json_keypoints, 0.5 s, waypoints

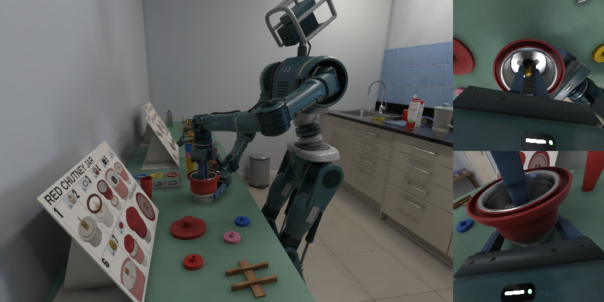R 467 158 31, 64 72 -27, 74 -67 -1, 94. L 471 161 92, 1 0 -100, -51 -86 0, 17. Base. Camera 557 1110 463, -18 -95 -27, -98 18 0
{"right": {"points": [389.5, 71.8, 63.1, 424.5, 195.8, 31.2, 508.9, 119.6, 30.0]}, "left": {"points": [470.0, 161.3, 211.7, 461.2, 145.0, 91.7, 480.3, 176.9, 91.7]}, "base": [0.0, 0.0, 0.000]}

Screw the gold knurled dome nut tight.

{"right": {"points": [390.0, 71.9, 62.4, 418.8, 201.7, 31.6, 515.2, 114.9, 29.6]}, "left": {"points": [469.4, 161.8, 211.4, 457.7, 141.5, 91.4, 482.4, 181.5, 91.4]}, "base": [0.0, 0.1, 0.000]}
